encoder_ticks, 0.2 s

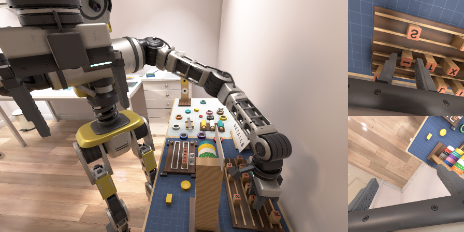R joints 123 34 -95 102 -60 98 -112, 387 -115 410, 0 0 -100, 0 100 0, 110. L joints 67 25 -79 53 73 -78 73, 563 215 45, 0 0 -100, -70 71 0, 34. Torso joints 475. Base. Camera 650 -143 526, -69 52 -51, 63 78 -5
3450,2436,969,3203,1363,3164,778,110,2805,2333,1145,2655,2873,1165,2875,34,475,0,0,2048

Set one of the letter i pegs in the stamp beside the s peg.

3450,2437,969,3203,1363,3164,778,110,2801,2332,1145,2653,2871,1170,2875,34,475,0,0,2048
